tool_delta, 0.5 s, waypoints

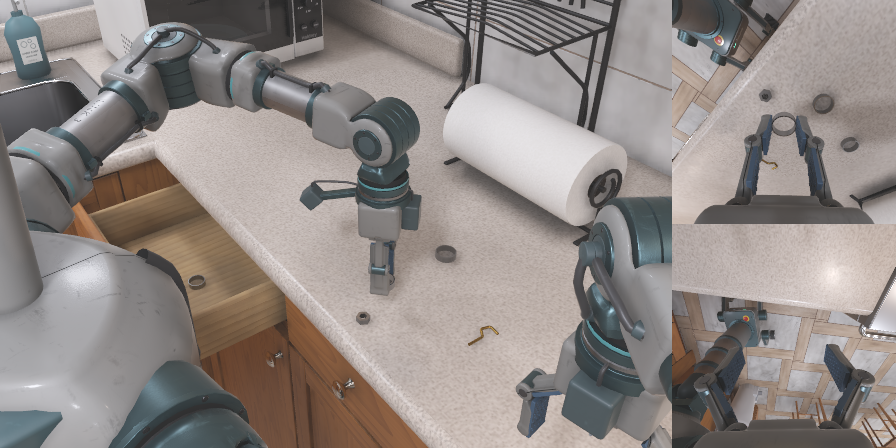R 190 481 328, 0 100 0, 69 0 -72, 96. L 47 601 713, 1 100 0, 23 0 97, 30. Base. Camera 1573, -2 59 81, 100 3 0

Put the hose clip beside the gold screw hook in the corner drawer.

R500500500500500500500 L668611501500501553492 B500500500
